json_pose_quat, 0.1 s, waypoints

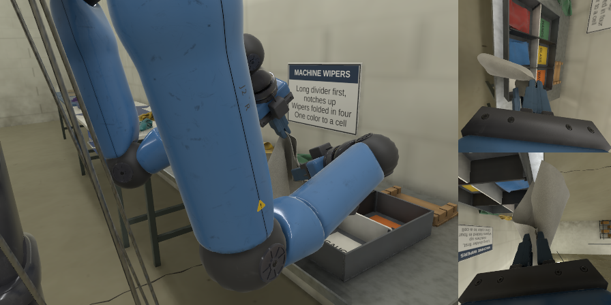R 482 66 237, 9 90 -42, -99 2 -16, 15. L 460 107 334, 59 22 -78, 81 -10 58, 2. Base. Camera -21 -483 512, 47 83 -29, 86 -51 -5
{"right": {"position": [0.482, 0.066, 0.237], "rotation": [0.427, -0.619, 0.573, 0.326], "gripper": 0.015}, "left": {"position": [0.460, 0.107, 0.334], "rotation": [0.133, 0.677, 0.656, 0.308], "gripper": 0.002}, "base": [0.000, 0.000, 0.000]}

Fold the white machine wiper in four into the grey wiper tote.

{"right": {"position": [0.482, 0.067, 0.237], "rotation": [0.427, -0.620, 0.574, 0.323]}, "left": {"rotation": [0.136, 0.678, 0.655, 0.305], "gripper": 0.000}}
